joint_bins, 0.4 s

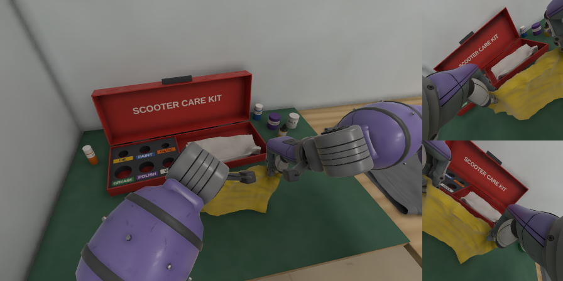R joints 146 46 -85 126 -111 102 -86, 510 -142 126, 8 -2 -100, 94 -33 8, 0, tips 11 52 118, 20 40 122, 2 59 125, -13 47 122. L joints 138 34 -82 101 74 -71 44, 594 24 126, 7 -3 -100, -89 44 -8, 0, tips 13 -39 124, 22 -49 125, 3 -49 126, -13 -47 122. Torso joints 243. Base. Camera 334 192 550, 58 -45 -68, -61 -79 0

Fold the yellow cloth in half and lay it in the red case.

124 131 123 124 112 122 121 0 128 128 128 128 128 128 128 128 128 128 128 128 123 122 127 118 118 137 127 0 128 128 128 128 128 128 128 128 128 128 128 128 128 128 128 128
